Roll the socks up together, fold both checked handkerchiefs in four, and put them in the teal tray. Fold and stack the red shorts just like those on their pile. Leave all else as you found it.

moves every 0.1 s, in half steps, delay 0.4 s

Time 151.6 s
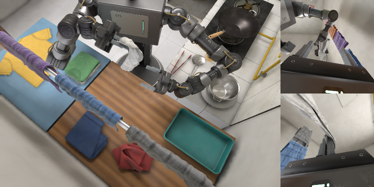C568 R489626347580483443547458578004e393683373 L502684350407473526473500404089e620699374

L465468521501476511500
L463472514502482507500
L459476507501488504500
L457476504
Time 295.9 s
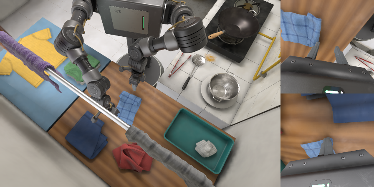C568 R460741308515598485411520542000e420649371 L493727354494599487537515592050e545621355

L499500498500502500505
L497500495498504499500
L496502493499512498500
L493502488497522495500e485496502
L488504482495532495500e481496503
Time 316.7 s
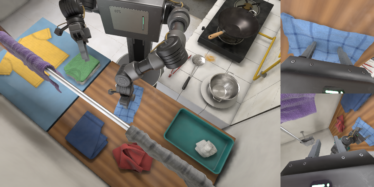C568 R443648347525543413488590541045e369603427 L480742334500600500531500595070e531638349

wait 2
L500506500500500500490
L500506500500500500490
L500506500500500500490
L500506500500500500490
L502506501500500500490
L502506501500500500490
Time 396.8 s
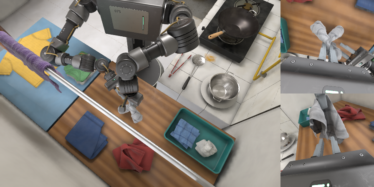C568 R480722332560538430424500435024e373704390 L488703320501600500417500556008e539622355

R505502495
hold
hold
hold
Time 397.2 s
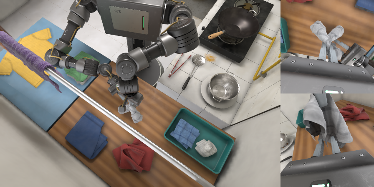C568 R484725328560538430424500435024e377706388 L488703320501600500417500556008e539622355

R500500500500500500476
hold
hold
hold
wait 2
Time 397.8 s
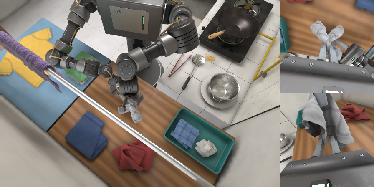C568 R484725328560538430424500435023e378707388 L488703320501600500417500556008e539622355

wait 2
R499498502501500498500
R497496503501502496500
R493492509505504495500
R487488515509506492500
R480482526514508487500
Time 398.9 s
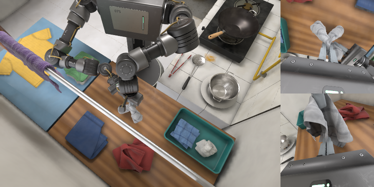C568 R483723330560538429422506437002e375706389 L488703320501600500417500556008e539622355

R484456533526516476500e490424483
R489452530525518478500
R492452529523518477500
R492454527523518477500
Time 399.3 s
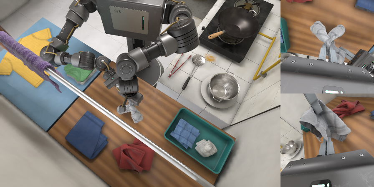C568 R478717337559540430419526447002e371698389 L488703320500600501417500556008e539622355

R493458523520516481500 L502500499498500499500
R493466519517512484500 L501500498
R496476515513510489500
R495486511509506492500
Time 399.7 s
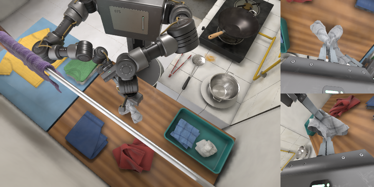C568 R476708343557542429420546462002e372681384 L488703320500600501417500556008e539622355

R497490510
hold
hold
hold
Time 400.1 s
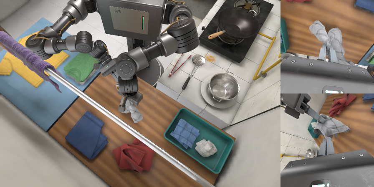C568 R475702345556544429422556473002e373671383 L487703321500600501417500556009e539622355

hold
hold
L500500500500500500500
hold
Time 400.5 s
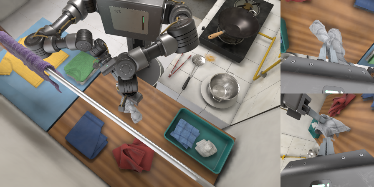C568 R475701346556544429422558475002e374669383 L487703321500600501417499556009e539622355

hold
hold
hold
R497498503 L509502492497500497521
R497496503501502498500 L512500489495498496500
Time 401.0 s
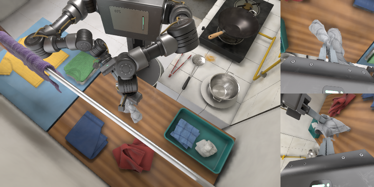C568 R475701346556544429422558474002e374669383 L487703321499600502417498556009e538622355

R496494505503502497500 L512496489
R496490507505504495500 L509492492
R498486508508506494500 L505488497
R497484510510506493500 L507484496
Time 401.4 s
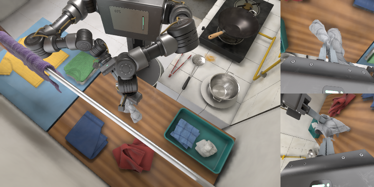C568 R475701346556544429422558474002e374669383 L487703321499600502417498556009e538622355

R497480512511508491500 L510480494
R497476512514508487500 L510478494498502501500
R497472510514508487500 L512480495497504503500
R497470510514510487500 L516484496496506507500
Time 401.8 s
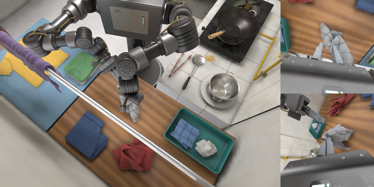C568 R474699347555544429424561479002e374663383 L489701319501600500417501556030e539621356

R498466508514510487500 L523488498492510514500
R500464506516512488500 L529492502490514520500
R501460504516512488500 L532494503487518523500
R502460507516512488500 L534496505487520525500
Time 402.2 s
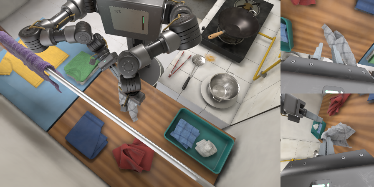C568 R473694349555546430428569489002e375654384 L491697318499600499418500557030e542619357

R500458506516512488500 L534498505486522527500
R501458504516512488500 L534498505485522529500
R501458504514512487500 L534498505485522529500
R501458504515514485500 L533496509485522529500
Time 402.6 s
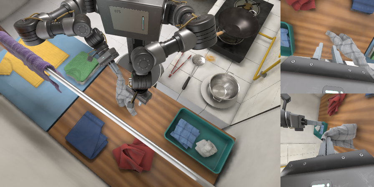C568 R473687351554549431434575502002e376644386 L496696318486599492424494565030e562619357

R501458504514512487500 L532498511485522529500
R501460504514512487500 L530502513485522529500
R499464504512510489500 L525506515485524529500
R501468502511510491500 L519510520486522527500
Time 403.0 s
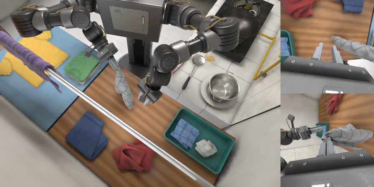C568 R473680351552551432440579513002e377637388 L502696319468594487435489575030e579624358

R499470502510508493500 L514514525486522527500
R501472502510508493500 L511518528485522529500
R501472502509508492500e504474516 L511518528485522529500
R501474502508508494500 L511518528485522529500
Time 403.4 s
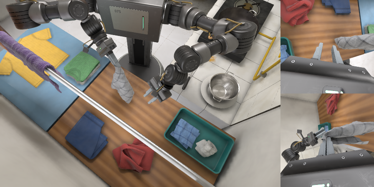C568 R473671352551553432449582526002e378629392 L508696322446583484452485587030e603636364

R501474502508508494500 L511516528485522529500
R499474502508508494500 L510518530485524529500e548554535
R499474502508508494500 L510518530485522529500
R501474502508508494500 L510518530484522527500
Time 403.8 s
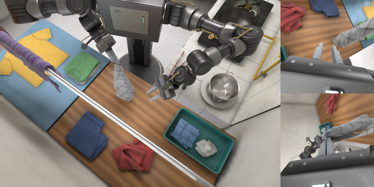C568 R474666353550555433455583534002e378624395 L510699327429569486468487594030e616648370

R502474501506506493500 L512516530487520525500
R502476501506506493500 L511514526487518523500
R500482500505506495500 L509512521490514520500
R499488502505504495500 L506508516492512514500
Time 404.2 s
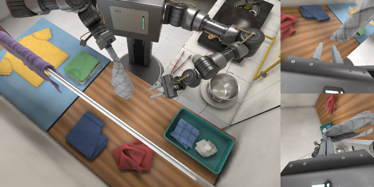C568 R474661353549556433460582540002e379621397 L512702332417555491483491598030e622656375

R499492502 L504504509495508509500
L503504505
R498498499 L499502502
hold
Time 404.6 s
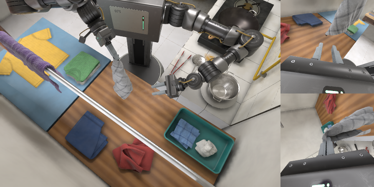C568 R474657353548557434465582545002e380618398 L515705338408540498497499600030e628665380

hold
hold
hold
hold
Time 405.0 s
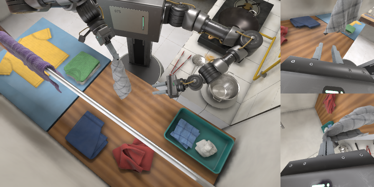C568 R474656353549557434466582546002e380618399 L515706339407537500500500600030e628666381

hold
hold
hold
hold
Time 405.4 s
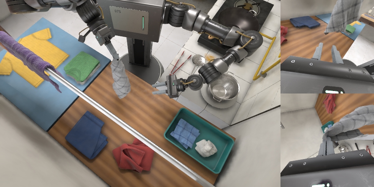C568 R474656353549557434466582546002e380618399 L515706339407537500500500600030e628666381

hold
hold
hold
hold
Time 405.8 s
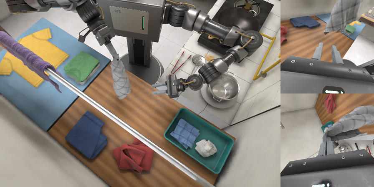C568 R474656353549557434466582546002e380618399 L515706339407537500500500600030e628666381

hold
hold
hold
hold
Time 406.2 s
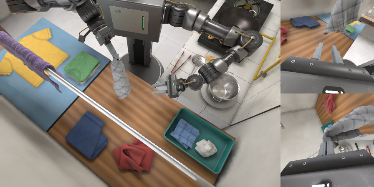C568 R474656353549557434466582546002e380618399 L515706339407537500500500600030e628666381

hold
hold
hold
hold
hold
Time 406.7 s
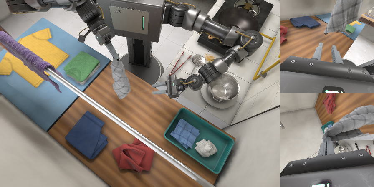C568 R474656353549557434466582546002e380618399 L515706339407537500500500600030e628666381

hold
R500500500499500502500
R500500500498496508500
R500500500497492512500
R501500498493488519500
R501500498491486524500
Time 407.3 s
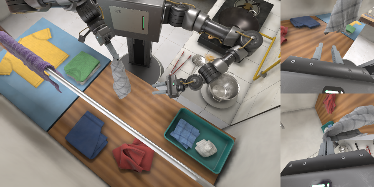C568 R474656353549557434466582546002e380618399 L515706339407537500500500600030e628666381

R502500499490484528500
R502500501489482530500
R501500498489480532500
R499500498487478532500
